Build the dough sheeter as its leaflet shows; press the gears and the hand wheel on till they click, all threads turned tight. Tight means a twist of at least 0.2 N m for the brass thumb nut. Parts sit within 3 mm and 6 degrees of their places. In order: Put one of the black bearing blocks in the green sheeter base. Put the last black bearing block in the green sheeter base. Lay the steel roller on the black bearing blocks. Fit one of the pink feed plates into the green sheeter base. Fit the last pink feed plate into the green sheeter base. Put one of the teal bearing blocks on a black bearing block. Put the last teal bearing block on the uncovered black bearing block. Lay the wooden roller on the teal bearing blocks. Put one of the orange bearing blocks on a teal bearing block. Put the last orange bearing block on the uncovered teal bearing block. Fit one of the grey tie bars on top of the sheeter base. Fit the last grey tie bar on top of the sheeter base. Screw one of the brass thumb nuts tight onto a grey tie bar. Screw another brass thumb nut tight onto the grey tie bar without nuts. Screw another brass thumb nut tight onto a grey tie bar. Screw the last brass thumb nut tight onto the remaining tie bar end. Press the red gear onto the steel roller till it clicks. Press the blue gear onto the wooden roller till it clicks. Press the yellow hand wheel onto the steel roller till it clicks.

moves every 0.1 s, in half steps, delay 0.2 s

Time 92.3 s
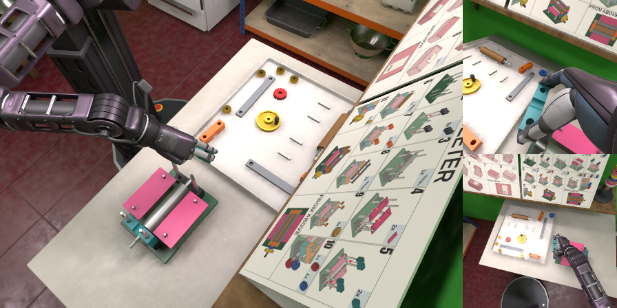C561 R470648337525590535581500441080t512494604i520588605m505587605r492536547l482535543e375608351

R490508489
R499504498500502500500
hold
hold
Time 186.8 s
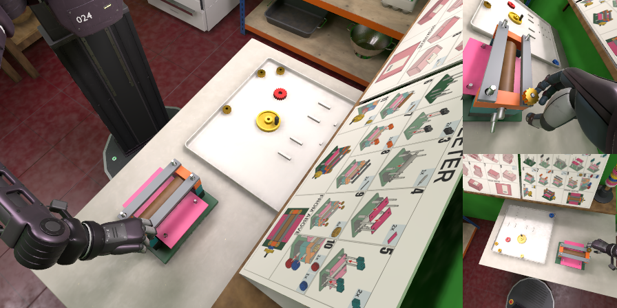C561 R449661294501600500594499535024t513520604i520561605m505554603r492533555l482533550e382606330

R497498521i501501501e479490499
R491498522m500501501
R497498526t504506500i501503501
R509496527t505507500
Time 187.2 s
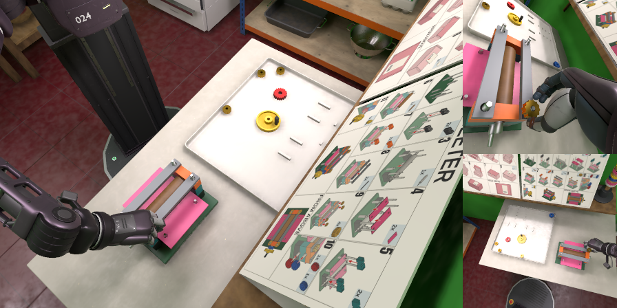C561 R450661299500600500594500535030t509515605i520557605m505559605r492533555l482533550e379604329

R495496518t505509500i500501500
R461498506t506512499
R451498495t503512499
R476498492t500503499
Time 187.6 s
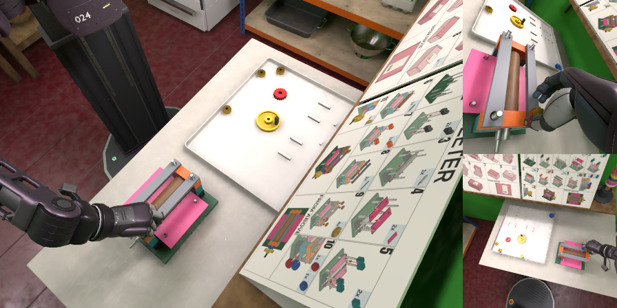C561 R446661301500600500593500536024t515522605i520558605m505560606r492533555l482533550e374604329

R505500487t498497500
R510500480m500493498
R511500481m499492498
R514500493t499498500m499491497
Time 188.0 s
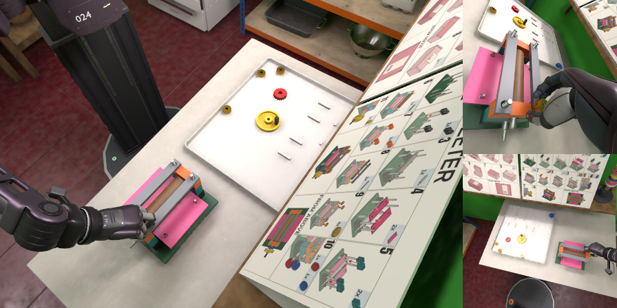C561 R446661299501600500593499536027t514522604i520558605m506564607r492533555l482533550e375605329

R515500499m499490497
R510498502
Rm500494498
R502498504m500496499
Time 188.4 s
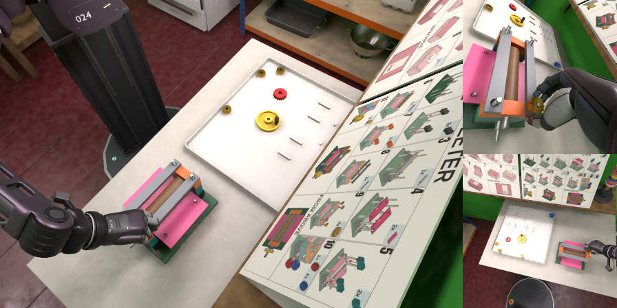C561 R448661298500600500593500536025t513520604i520559605m505557604r492533555l482533550e378605329

Rm500497499
Rt500504500i500494500m500499500
Rm500502501
R499500503t500505500i500494500
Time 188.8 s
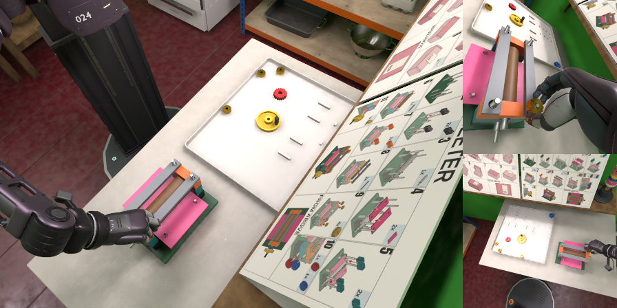C561 R448661298500600500593500535024t513520604i520558606m505556604r492533555l482533550e378605329

Rt501512497i499494498m500494498r500500499l500500499
R499500503500502500500t502523492i498489496m500489496r500500497l500500498
R501500502500516500500t502521492
R502498504498530501500t502524490i498487495m500489496l501500498e472484498
R502498504498538501500t503528488i498485494m500487495r500500498l501500498
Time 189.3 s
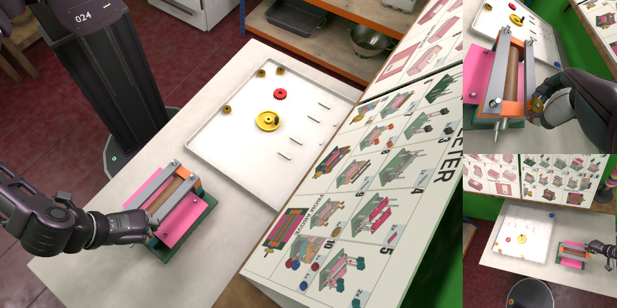C561 R448662298500600500595500532019t513524604i520555605m505556605r492533553l482533549e377605329

R501498502500542500500t505530486i497485494m499486494r500500498
R501498502500542500500t507531486i497485494r500500498l500500498
R501498502500542500500t507531485m499485493r500500498l500500498
R501498502500542500500t508534482i497482493m500483492r500500498
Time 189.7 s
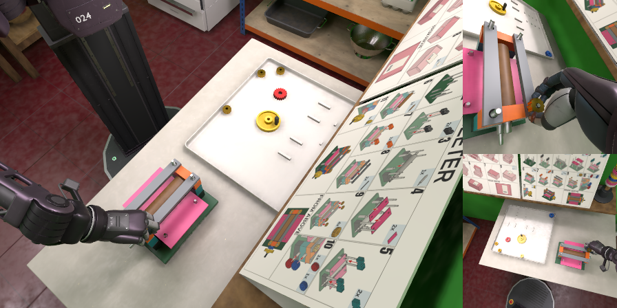C561 R448662298500600500600500509018t510524604i520554605m505556605r492533551l483533547e371601329

R501498502500542500500t508536480i497481492r500500498l500501498
R501498502499542498500t508537479i497480491m499481491r500501498e495468498
R501498502500542500500
R503498501500542500500t509537479l500501499
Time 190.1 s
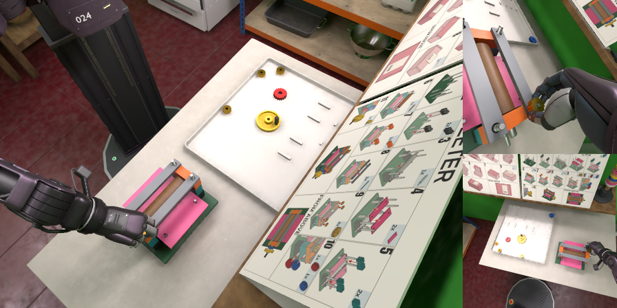C561 R448662298500600500598500480018t511525604i521554605m505556604r492533549l482533544e368596329

R504498503500542500500
R504496503500542500500i493479491m504486493r499501499
R503496501500542500500
R503496501500542500500
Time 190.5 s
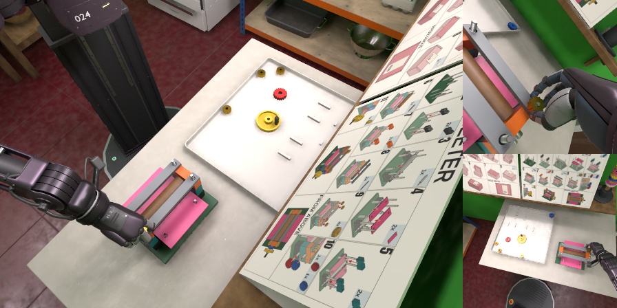C561 R448662298500600499587500451015t509526603i523554605m501553604r492534548l482535543e369592329

R503498501500542500500t512535480r500501500
R503498505500542500500e517500498
R503498505500542500500t512534482i498478491m500486493
R504496505500544500500
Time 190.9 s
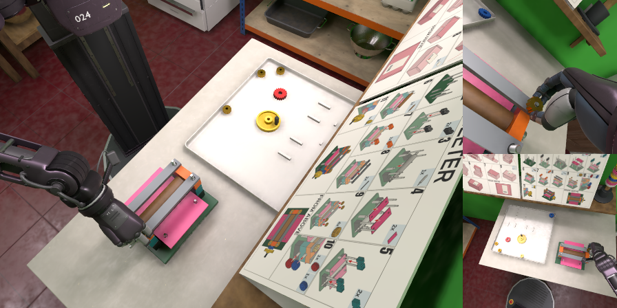C561 R448662298500600499570500428017t509525603i519556605m505553604r492535547l482535543e370592329

R504498505501544502500
R504498505501544502500t514533483
R502496504500540500500t515532484i496480492m499487494
R502496504500526500500
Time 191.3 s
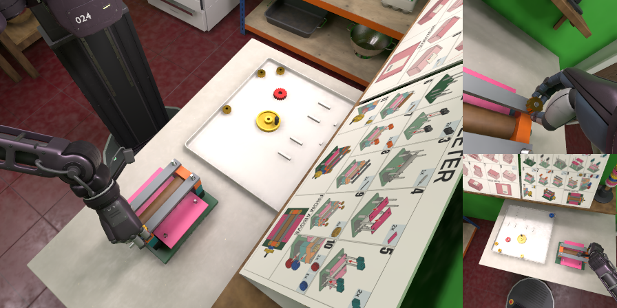C561 R448662298500600500546500411016t507526603i521555605m505554604r492536547l482535543e374593329

Rt516531485
Rt517531484i498481492
R502498504t517533483i498480492
hold
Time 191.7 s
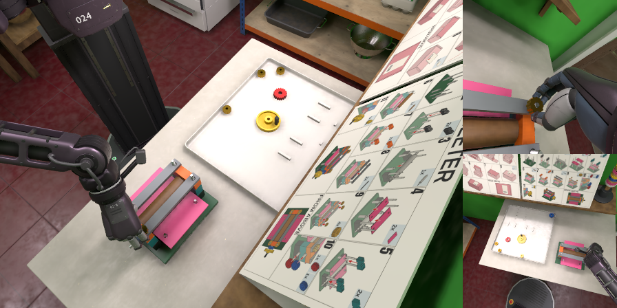C561 R448662298500600500537500407017t507525603i519555605m504553604r492536547l482535543e376593329

Rt509518494i498489497m500493497
Rt499500500i499500500m499500500
Rt500498500i499502500m500502500
Rt500496500i499504500m500504500
Rt503489500i500510500m501511500r500500501l500500501
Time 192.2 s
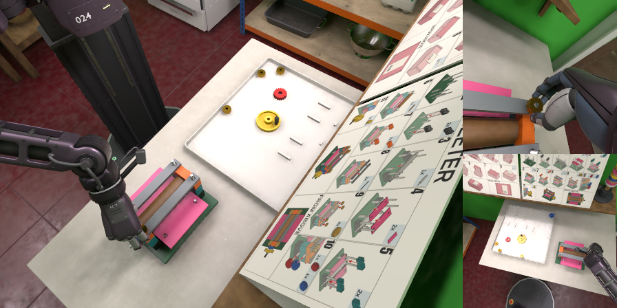C561 R448661298500600500537500407021t506522604i519557605m504555605r492536547l482535543e376593329

Rt505489500i500510499m501512500r500499504l500499503
Rt505493501i500505500m501506501r500499503l500499502
Rt503499501r500499505l500499504
Rr500499504
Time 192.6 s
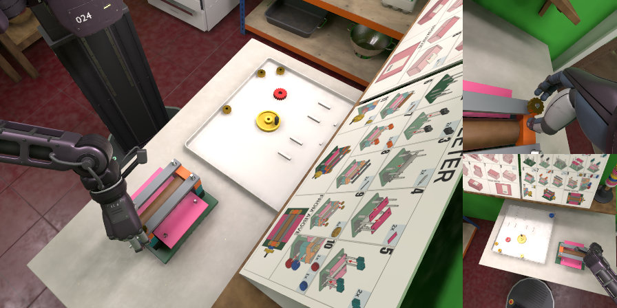C561 R448661298500600500536500407041t511512604i519566605m505566605r492535550l482534545e376593329

Rm500499500r500499504l501499503
R501492502500494500500t501501500i501499500r500500502l501499502
R501482502500480500500l500500501
R502474504500468500500r500500501l500500501
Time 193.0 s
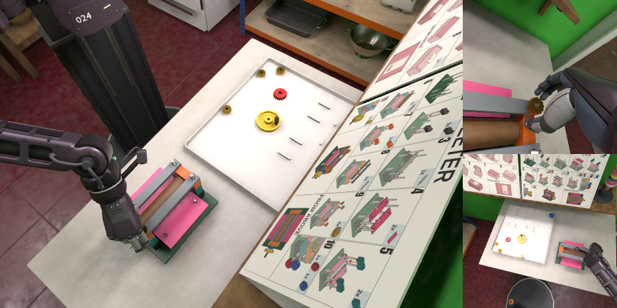C561 R448661298500600500537500407039t512514605i520565606m505565606r492534555l482533549e376593329

R503472505498462501500e477478502
R516476515500474500500
R536482529500494500500
R562486545500512500500
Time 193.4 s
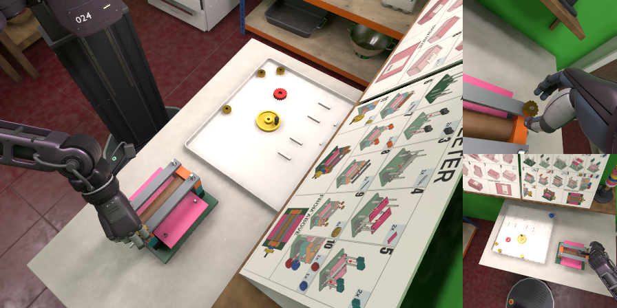C561 R449656299500600499556500417038t513514605i520565606m505565605r492534556l482533550e373590329

R578486556500524500500
R586486563500528500500e596494509
R589486564500530500500e606494517
R590488566500530500500e611484528
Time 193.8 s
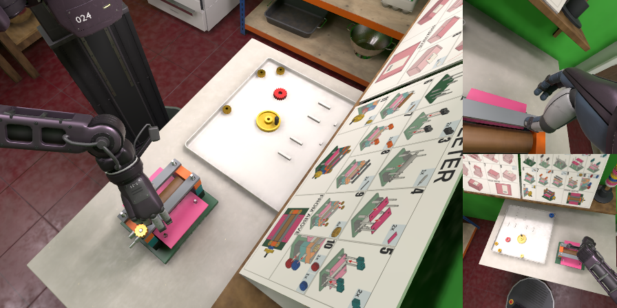C561 R463654308500600500545500411038t513514605i520565606m505565605r492534556l482533550e387589330

R588488566500530500500e621466544
R580486559498528501500e609466550
R563488547498522501500e585486543
R543494533500514500500e550496529
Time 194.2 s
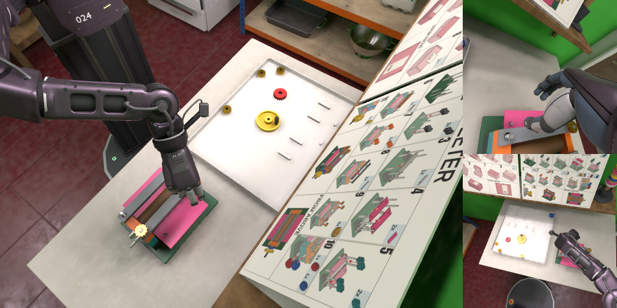C561 R482651322499600500524500403038t513514605i520565606m505565605r492534556l482533550e410584338

R519496515e522498514
Re506500504
hold
hold
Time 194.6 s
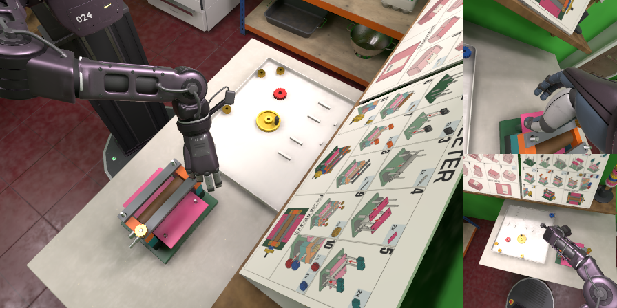C561 R486651325499600500519500402038t513514605i520565606m505565605r492534556l482533550e417583341

B500500501
B499501506
B496503517
B493505530
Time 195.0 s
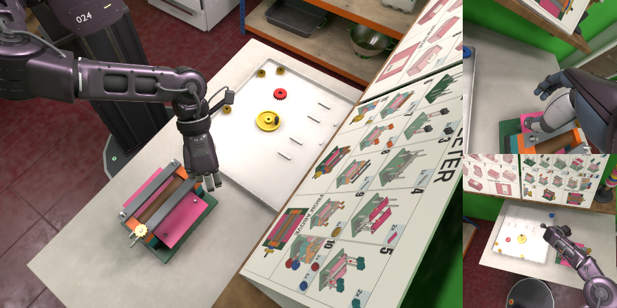C561 R486651325499600500520500402038t513514605i520565606m505565605r492534556l482533550e418583342

B491507542
B489509553
B487510562
B486511569
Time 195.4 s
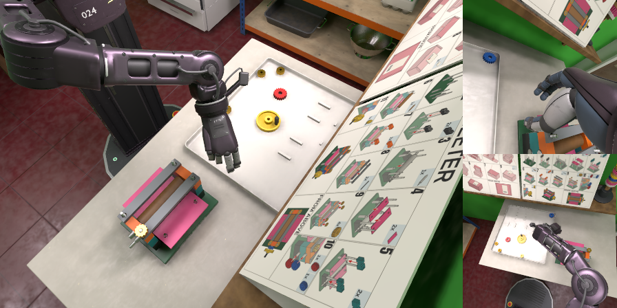C561 R500651341499600500532500405038t513514605i520565606m505565605r492534556l482533550e430583349

B485511573
B484512576
B483512578
B483512577
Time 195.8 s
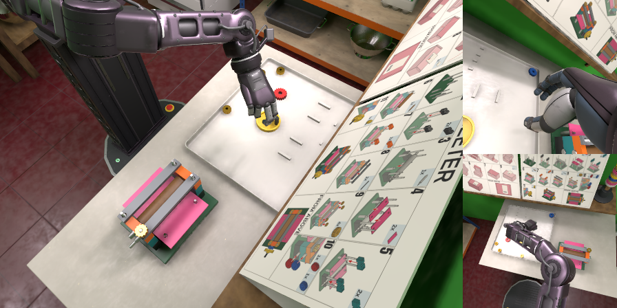C561 R521651378499600500554500416038t513514605i520565606m505565605r492534556l482533550e449583366

B484511573
B486511568
B488510561
B489508551
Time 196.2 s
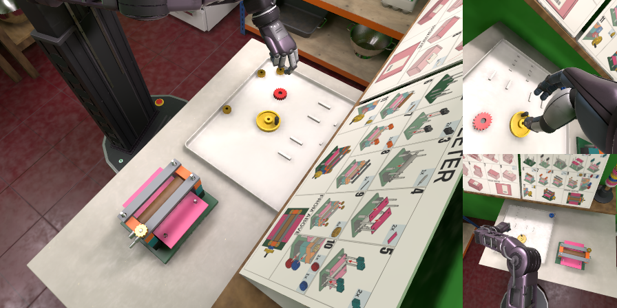C561 R532651414499600500570500429038t513514605i520565606m505565605r492534556l482533550e464583387

B491506540
B494504528
B497503516
hold
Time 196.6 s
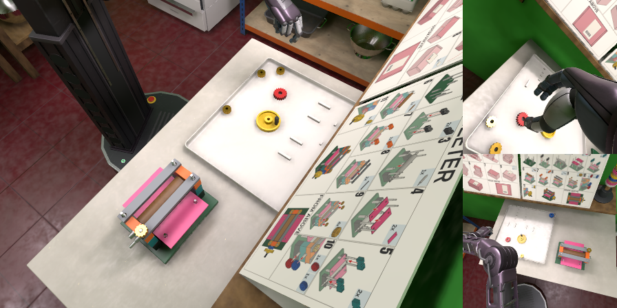C561 R535651432499600499577500437038t513514605i520565606m505565605r492534556l482533550e471584401

hold
hold
hold
hold
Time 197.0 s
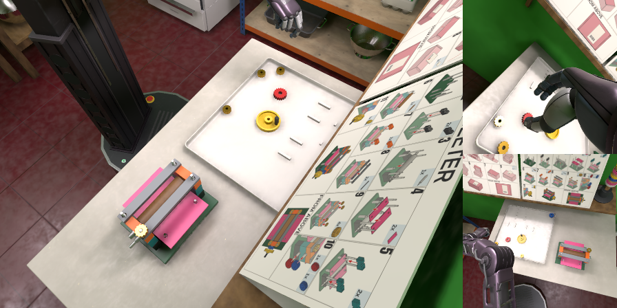C561 R535651433499600500578500437038t513514605i520565606m505565605r492534556l482533550e471584402

hold
hold
R499518503
R498542505
R498566505
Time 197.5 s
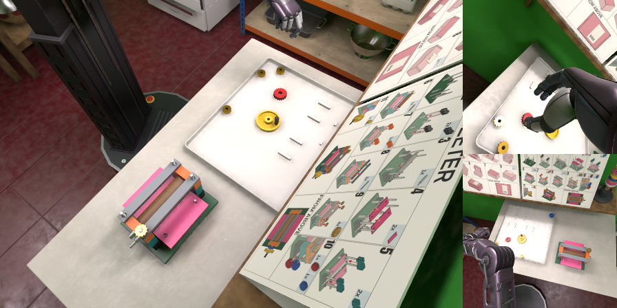C561 R535653433499600500578500437038t513514605i520565606m505565605r492534556l482533550e472584402

R501582506
R501588506e510556520
R499586507e505552520
R498574505e505550520
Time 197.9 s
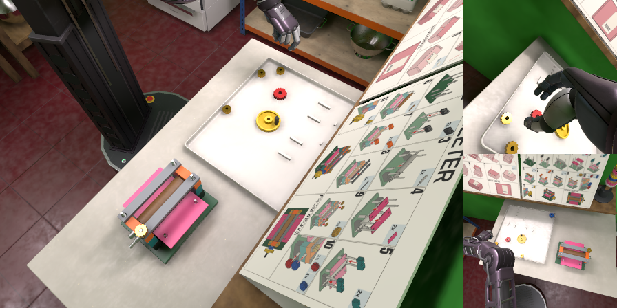C561 R535667434499600500578500437038t513514605i520565606m505565605r492534556l482533550e473594405

R497556504e503540514
R498530501
hold
hold
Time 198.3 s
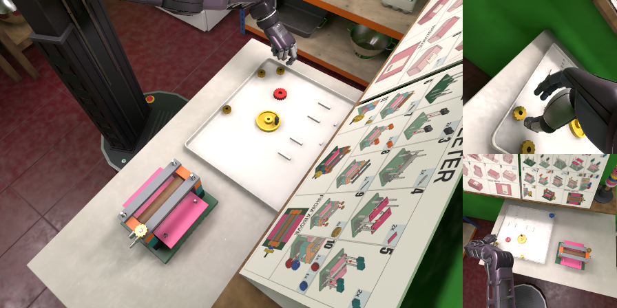C561 R535679434499600500578500437038t513514605i520565606m505565605r492534556l482533550e474602408

R499498503
hold
R499514503
R500538500501500497500e496542500
R500556500
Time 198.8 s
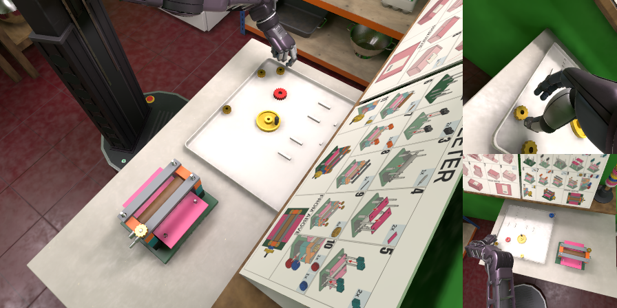C561 R535681434500600500578500437038t513514605i520565606m505565605r492534556l482533550e474603408

R498560501
R497546504e494542512
R496522502e498526505
R498506501e497510499
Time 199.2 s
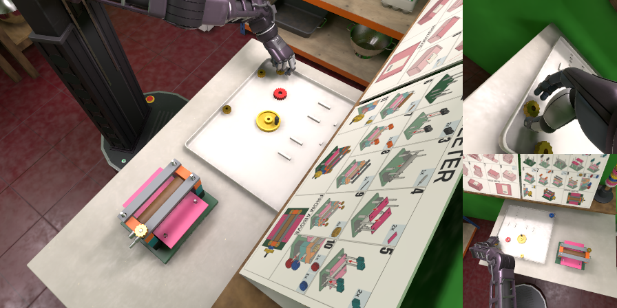C561 R535691434500600500578500437038t513514605i520565606m505565605r492534556l482533550e473613410

hold
hold
hold
hold
Rt500505500i500494500m500495500
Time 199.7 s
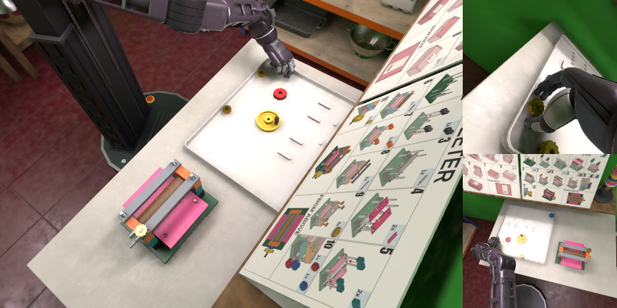C561 R535692434501600500578500437038t513514605i520565606m505565605r492534556l482533550e472614410

hold
Rt500505500i500494500m500495500
Rt500504500i500494500m500495500
Rt500504500i500494500m500495500
Rt500504500i500494500m500495500
